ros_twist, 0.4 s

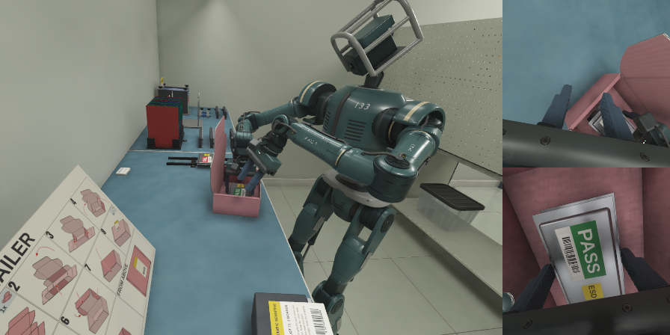R 420 -162 32, -2 1 -100, 85 -52 -2, 90. L 495 0 164, 41 -22 -89, 4 -97 26, 40. Base. Camera 862 612 532, -48 -77 -41, -87 49 9

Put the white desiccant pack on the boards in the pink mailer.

right_twist: {linear: {x: 0.000, y: 0.000, z: 0.017}, angular: {x: 0.00, y: 0.00, z: 0.00}}
right_gripper: {position: 0.101}
left_twist: {linear: {x: 0.000, y: 0.000, z: 0.000}, angular: {x: 0.00, y: 0.00, z: 0.00}}
left_gripper: {position: 0.040}
cmd_vel: {linear: {x: 0.000, y: 0.000}, angular: {z: 0.000}}
